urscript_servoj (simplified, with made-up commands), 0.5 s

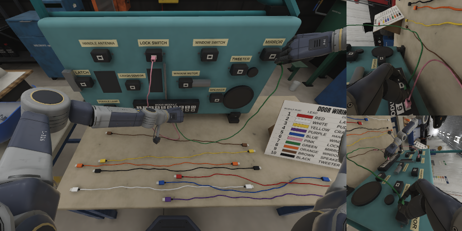R joints 51 84 -30 48 89 -95 -110, 622 -413 449, 71 1 -71, -1 100 0, 4, tips 18 34 123, 15 60 125, 6 45 62, -10 43 56, -22 42 51. L joints 19 84 -122 76 14 -10 25, 617 -13 131, 71 1 -70, -1 100 0, 4, tips 16 -33 124, 16 -59 126, 7 -45 62, -10 -43 56, -22 -42 51. Torso joints 590. Base. Head 0 48. Camera 113 -1 710, 67 0 -75, 0 -100 0
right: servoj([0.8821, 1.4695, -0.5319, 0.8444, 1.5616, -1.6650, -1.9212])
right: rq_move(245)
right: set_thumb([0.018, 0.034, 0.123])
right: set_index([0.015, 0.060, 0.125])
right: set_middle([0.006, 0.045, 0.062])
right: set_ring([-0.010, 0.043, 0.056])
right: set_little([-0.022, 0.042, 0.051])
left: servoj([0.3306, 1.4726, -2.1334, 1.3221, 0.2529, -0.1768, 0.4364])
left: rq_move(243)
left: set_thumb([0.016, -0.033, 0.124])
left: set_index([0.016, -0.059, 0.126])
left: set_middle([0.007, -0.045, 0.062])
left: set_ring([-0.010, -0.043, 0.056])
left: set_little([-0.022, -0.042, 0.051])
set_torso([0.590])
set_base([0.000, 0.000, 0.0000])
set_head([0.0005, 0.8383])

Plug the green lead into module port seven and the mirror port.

right: rq_move(255)
right: set_thumb([0.019, 0.049, 0.118])
right: set_index([0.018, 0.044, 0.120])
right: set_ring([-0.011, 0.042, 0.056])
right: set_little([-0.021, 0.041, 0.051])
left: rq_move(255)
left: set_thumb([0.017, -0.049, 0.118])
left: set_index([0.019, -0.042, 0.120])
left: set_middle([0.007, -0.045, 0.063])
left: set_ring([-0.011, -0.042, 0.056])
set_base([0.000, 0.000, -0.0001])
set_head([0.0035, 0.8373])
